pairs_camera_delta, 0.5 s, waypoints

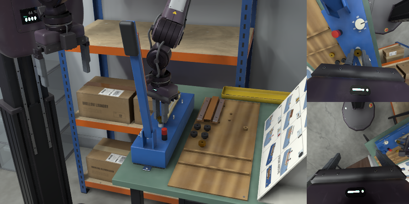R -221 -71 914, 3 89 46, 72 -34 60, 110. L 24 48 1167, 3 89 46, -73 -29 62, 22. Base. Camera 676, -3 -89 -46

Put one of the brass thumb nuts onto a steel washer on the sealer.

R: position x=+0 y=+0 z=+0 rotation rx=+0.1 ry=+0.0 rz=+0.0 | L: position x=+0 y=+1 z=+0 rotation rx=+0.9 ry=+23.6 rz=+12.4 grip=+15
